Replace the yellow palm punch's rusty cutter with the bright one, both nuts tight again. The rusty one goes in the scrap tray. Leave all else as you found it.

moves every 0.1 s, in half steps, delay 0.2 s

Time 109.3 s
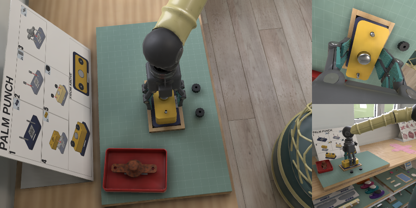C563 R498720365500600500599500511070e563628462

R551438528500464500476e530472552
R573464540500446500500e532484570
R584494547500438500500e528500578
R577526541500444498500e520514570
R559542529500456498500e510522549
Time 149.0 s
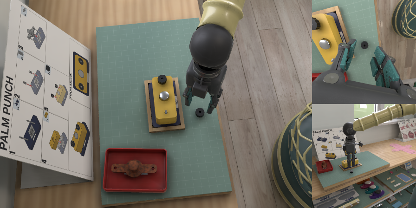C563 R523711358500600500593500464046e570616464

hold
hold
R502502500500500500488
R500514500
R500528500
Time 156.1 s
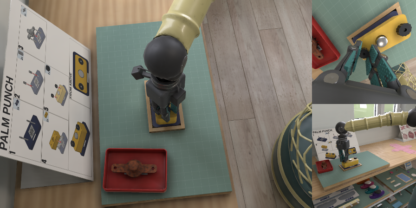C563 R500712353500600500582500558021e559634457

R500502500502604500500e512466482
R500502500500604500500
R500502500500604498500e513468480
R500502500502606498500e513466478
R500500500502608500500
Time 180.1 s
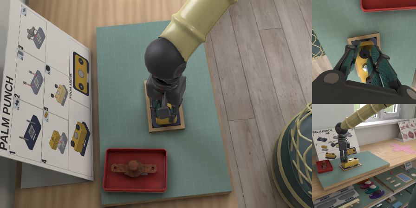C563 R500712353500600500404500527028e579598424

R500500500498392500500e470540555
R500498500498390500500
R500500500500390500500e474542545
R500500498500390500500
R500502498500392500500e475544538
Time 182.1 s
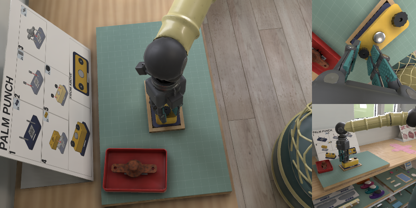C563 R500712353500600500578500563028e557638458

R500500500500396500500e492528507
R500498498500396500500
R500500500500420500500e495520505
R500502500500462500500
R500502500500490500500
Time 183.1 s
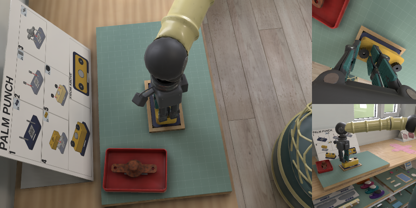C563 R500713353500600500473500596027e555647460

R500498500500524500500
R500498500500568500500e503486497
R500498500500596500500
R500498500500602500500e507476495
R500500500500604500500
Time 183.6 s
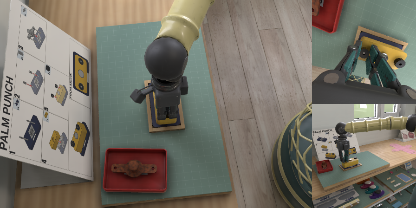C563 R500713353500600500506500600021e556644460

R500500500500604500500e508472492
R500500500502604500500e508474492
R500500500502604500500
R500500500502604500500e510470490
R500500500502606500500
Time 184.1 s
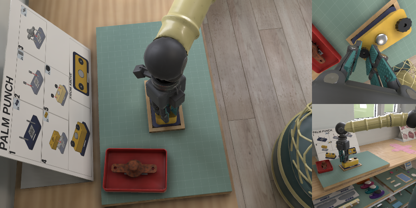C563 R500713353500600500587500550021e558636457

R500498502500604500500e511468488
R502498500500604500500
R502500500502604498500e512466482
R502500500502604498500
R502498500502604500500e514466481
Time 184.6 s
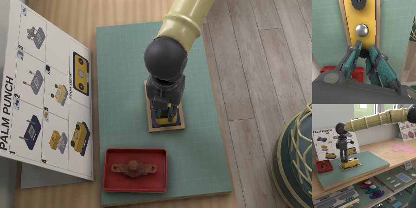C563 R500713353500600499589500454021e561628454

R502498500502600500500
R502498500500594500500
R502498500500586500500e515468479
R502498500502578498500
R502498500502564498500e511478480
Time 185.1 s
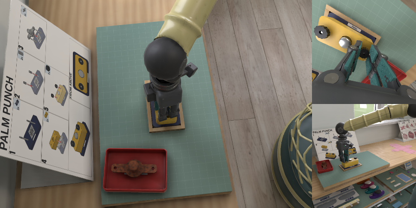C563 R500713353500600500515500401021e565618448

R502498498500552500500
R502498498500542500500
R502498498500532500500
R502498498502520500500
hold
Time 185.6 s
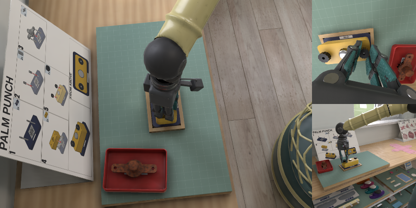C563 R500713353500600500467500406021e567614444

hold
R502498498500500500510
R502498498500500500508
hold
hold
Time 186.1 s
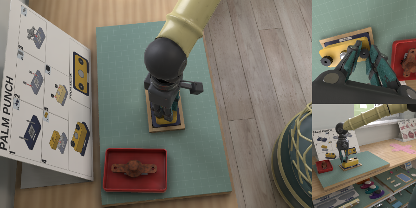C563 R500713353500600500459500409024e568613443

hold
R500480500e501498506
R500452500500500500540e508488508
R500426500500500500540e517476506
R500410500500500500540e522470503
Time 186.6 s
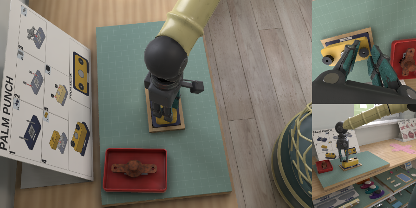C563 R500710353500600500459500409029e568612444

R498404500500500500540e522468501
R500408500500500498522e520470500
R500426500e517476498
R500446498e513484497
R500472498e507492497
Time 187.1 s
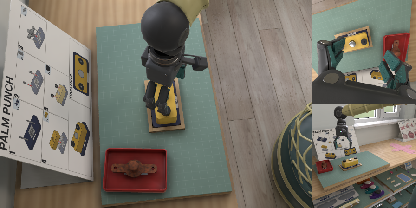C563 R500685353500600500459500409090e574604445

Re502498500
R500500500
hold
hold
hold
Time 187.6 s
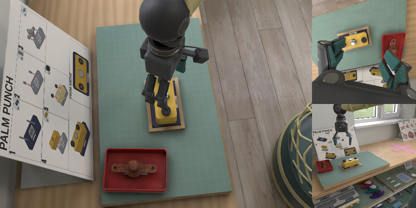C563 R500680353501600500459500409090e576602445

hold
hold
hold
hold
hold
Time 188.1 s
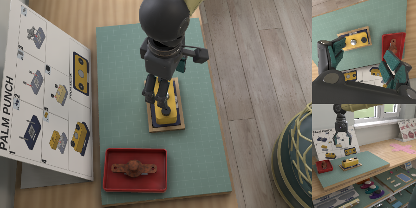C563 R500680353501600500459500409090e576602445

hold
hold
hold
hold
hold
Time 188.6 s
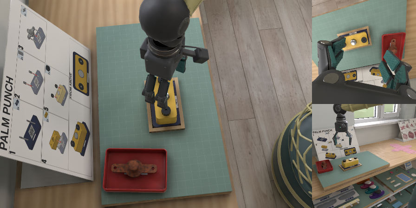C563 R500680353501600500459500409090e576602445

done
